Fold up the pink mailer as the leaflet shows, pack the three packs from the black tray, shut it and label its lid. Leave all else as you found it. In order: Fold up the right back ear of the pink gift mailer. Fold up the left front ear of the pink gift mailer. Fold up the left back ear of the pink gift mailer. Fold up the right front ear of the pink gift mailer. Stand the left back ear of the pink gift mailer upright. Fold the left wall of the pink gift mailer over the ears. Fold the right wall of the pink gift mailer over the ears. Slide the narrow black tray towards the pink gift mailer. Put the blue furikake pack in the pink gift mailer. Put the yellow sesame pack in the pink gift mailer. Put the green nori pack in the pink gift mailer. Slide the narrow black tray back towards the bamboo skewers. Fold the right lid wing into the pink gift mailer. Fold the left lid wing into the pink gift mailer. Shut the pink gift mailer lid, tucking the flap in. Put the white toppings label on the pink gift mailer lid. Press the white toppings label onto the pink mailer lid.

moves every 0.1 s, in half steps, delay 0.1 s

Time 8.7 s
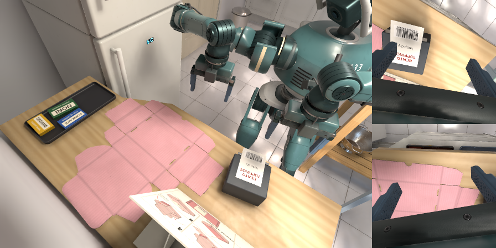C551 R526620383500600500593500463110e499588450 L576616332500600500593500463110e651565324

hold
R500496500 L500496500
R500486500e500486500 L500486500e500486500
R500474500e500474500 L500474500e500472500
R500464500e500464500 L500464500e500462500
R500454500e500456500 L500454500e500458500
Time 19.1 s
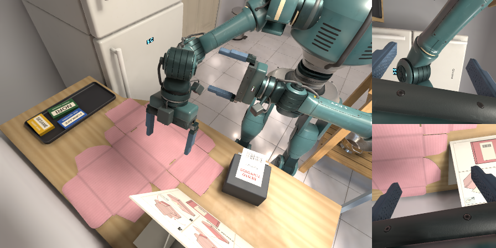C551 R494614327490595470587494451110e507598410 L522588371405492531508400498110e644593326

L482538434619454474500e492532526
L484546429611454472500e482500513
L487550426598454470500e476472498
L494550431581456471500e473454490
L503550438569456471500e472448488
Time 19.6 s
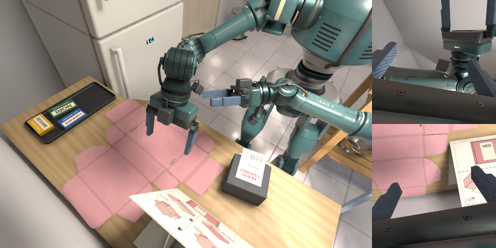C551 R494615327490595470587494451110e507598410 L517600353402510484509450414110e641599331

L513550444562454471500e473446490
L524550451557452471500e477446493
L535548456551452472500e480446493
L541544464544454472500e482452497
L547538470538456473500e485456497
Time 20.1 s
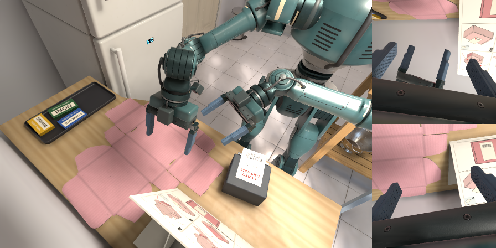C551 R494615327490595470587494451110e507598410 L524613339423550460543493410110e634584328

L552534474533458474500e489460497
L552528479530462476500e495466496
L551522484526468478500e495466496
L547516489523472480500e500472496
L542512489521474481500e498472497
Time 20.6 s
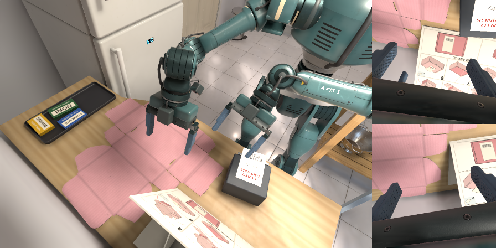C551 R494615327490595470587494451110e507598410 L538621333453576455572503430110e632574327

L540508493518478483500e500474496
L536504498516482484500e502482496
L531502501515484486500e499480498
L526502501512486488500e503484498
L521500500508490490500e503490498
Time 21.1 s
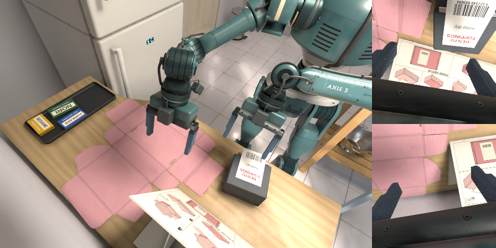C551 R494615327490595470587494451110e507598410 L548623332473588461584502446110e632568326

L516500500508492493500e503492498
L512500500504494495500e501494497
L505500501503496498500e502496499
Le500498500
L500498500
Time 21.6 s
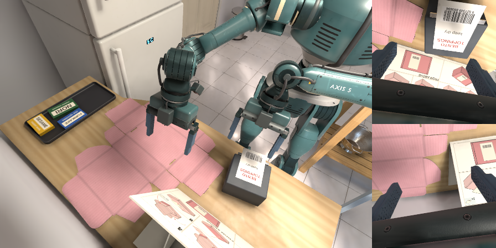C551 R494614327490595470587494451110e507598410 L551622332480591465587500451110e633566326

hold
hold
hold
B501497498
B502492494
B503485490
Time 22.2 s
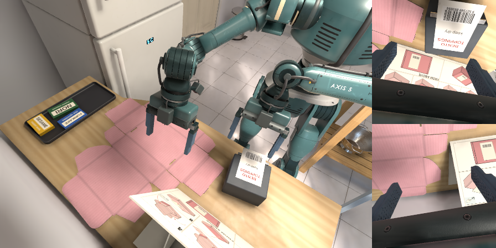C551 R493614328490595470587494451110e507598410 L551622332480591465587500451110e632565326

B504479486
B505474482
B505470479
B506467477
B506467477
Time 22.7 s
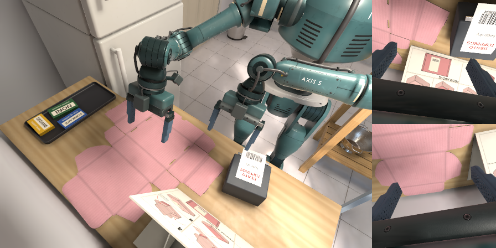C551 R476614338488595471584494446110e494598420 L534622340478591466584501446110e615565328

B507466476
B506466476
B506469478
B505473481
B505477484
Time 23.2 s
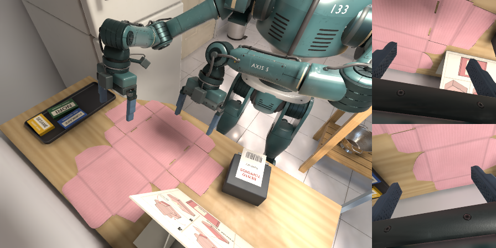C551 R451615357486595472578493438110e477598437 L508622353475591468579500439110e588565334

B504482487
L502500499 B502487491
B501493496
hold
hold
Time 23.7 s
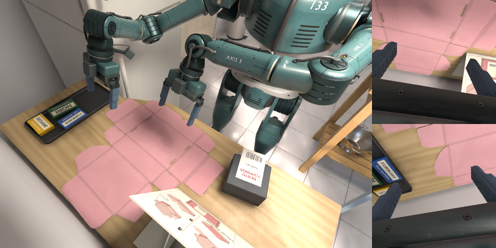C551 R439615367485595472576493435110e468598445 L496622360474591469576500435110e575565338

hold
hold
hold
R500506500 L500506500
R500520500e500518500 L500520500e500518500
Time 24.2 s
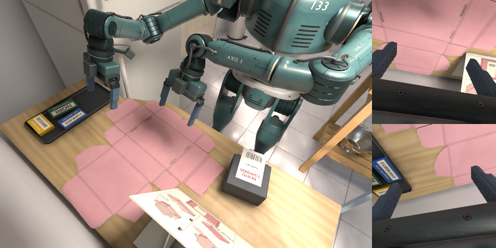C551 R440615366484595472576494435110e469598445 L497622360473591469576500435110e576565338

R500532500e499534498 L500532500e500534500
R500536500e499538498 L500534500e500538500
R500524500e499528498 L499524498e500526500
R500510500
hold
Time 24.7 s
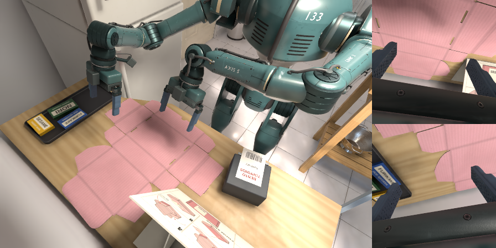C551 R440622366484595473576494435110e469605445 L497630360473591469576500435110e576573338

hold
hold
hold
R499532498506500494460 L498526492492500507460
R498566497513500487460 L495550484483500515500
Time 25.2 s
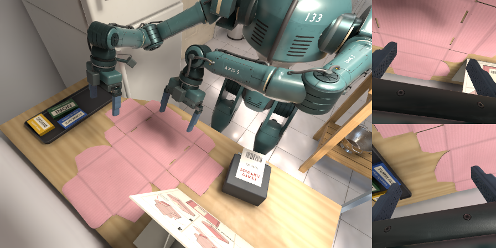C551 R439623366485595473576494435110e469606445 L496630360473591468576500435110e576573338

R497578495517498485460 L493558481480500517500
R496574493516498488460 L493556481480500517500
R497572495516498488500 L494556482480502517500
R497574495515500486500 L494556482480502517500e498528508
R497574495515500486500 L494556482480500517500e497526511
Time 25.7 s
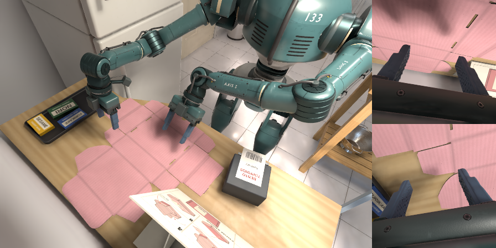C551 R438643364498599488576494435069e471608438 L495646354459578452576500435070e576580338

R498572497515500489500 L494554485481500516500
R499556498508500493500 L497548490490500511500
R500538500 L500538496
R498520501 L502524499e505524504
hold
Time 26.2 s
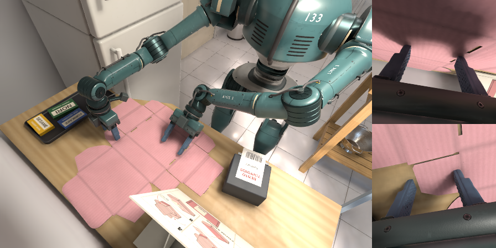C551 R438658363505600496575493435060e474610430 L494657351452567444576500435070e575588342

L500514500
hold
R499508498 L501516502
R499508494503500501500 L502524499
R499508487 L502534499
R502508483 L503536501505502497500
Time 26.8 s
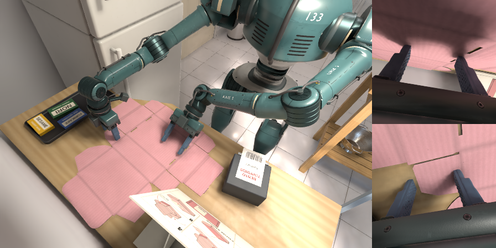C551 R438658363504600496575494435060e474609429 L493657351451566443576500435070e575590342

R506508483
R505500488499502498500
R504490491498500497500
R503476489494500494500
R506466487493500492500
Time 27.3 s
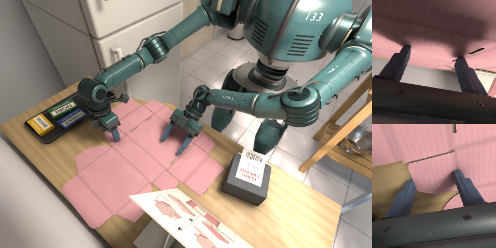C551 R439657362505600496575494434061e474609428 L493657351450565443575499434070e575590342

R511462484492500491500
R514462480491500489500
R512464481489500490500
R511470484488500488500
R490482506483502487500
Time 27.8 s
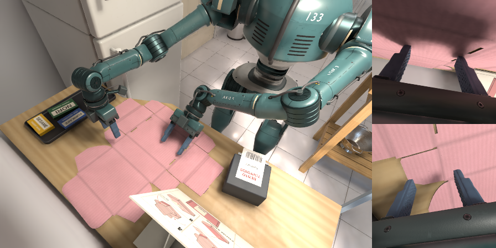C551 R442647358512599489574483435060e473607427 L493657351450565442575499434070e576590342

R466496525476504486500
R462528529469504486500
R471552522468506484500
R488546507470506485500
R507528491476504486495
